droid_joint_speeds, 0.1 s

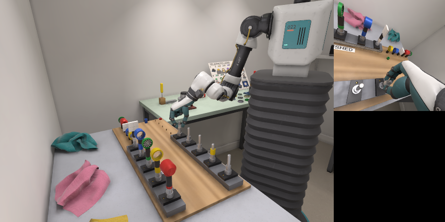R joints -3 16 112 -18 -94 65, 369 -393 100, 0 0 -100, 42 -91 0, 10, tips 15 33 125, 24 59 125, 6 58 125, -10 43 56, -22 42 51. Torso joints 442. Base. Camera 1079 12 459, -78 -52 -34, -54 84 -4

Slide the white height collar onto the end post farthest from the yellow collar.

[-0.02, -0.02, -0.06, -0.02, 0.08, 0.03, 1.00, 0.000, 0.000, 0.000, 0.000, 0.000, 0.000, 0.000, 0.000, 0.000, 0.000, 0.000, 0.000, 0.000, 0.000, 0.000, 0.000, 0.000, 0.000, 0.00]
